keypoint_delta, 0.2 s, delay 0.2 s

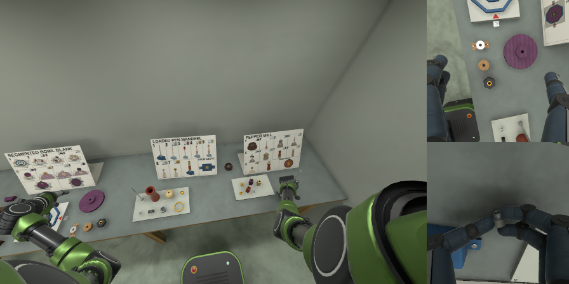R 461 1025 403, -3 100 -1, -91 -3 -41, 5, tips 0 -13 129, 12 12 131, -12 6 129. L -731 768 234, -36 93 10, 8 -8 99, 126, tips 0 75 145, 12 -74 147, -12 -74 147. Base. Camera 1037, 0 77 64, 100 0 0

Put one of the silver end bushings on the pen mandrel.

R499465500496500497504500501t500501500i500496498m500501501 L500500500 B500500500
